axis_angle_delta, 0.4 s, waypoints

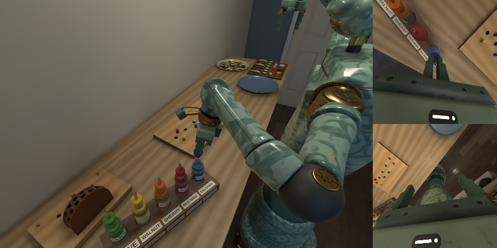R 309 -302 461, 0 0 -100, -56 -83 0, 110. L 359 435 212, 20 9 -98, 44 -90 0, 9. Base. Camera 131 814 653, 47 -64 -61, -82 -58 -2

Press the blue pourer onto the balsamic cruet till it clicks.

right position: 0.0 0.0 0.0
left position: -0.1 0.1 -1.1; rotation: 0.44 0.88 0.19 0.2; gripper: 0.0
base: 0.0 0.0 0.0
